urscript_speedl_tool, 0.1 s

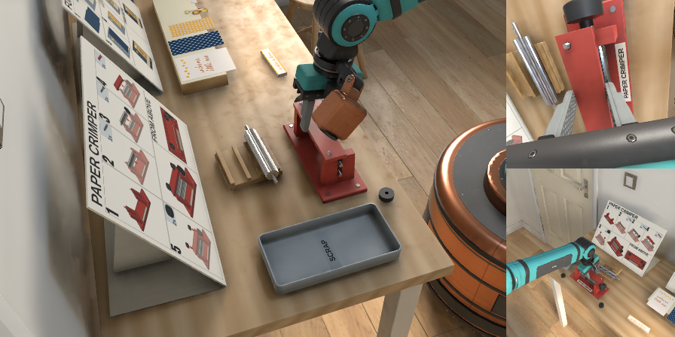R 72 676 763, -19 98 -6, 94 20 28, 40. Camera 765, -5 72 69, 100 7 0

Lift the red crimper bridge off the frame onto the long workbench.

speedl(in_tool([0.002, 0.002, -0.011, 0.00, 0.00, 0.00]), a=5)
rq_move(189)
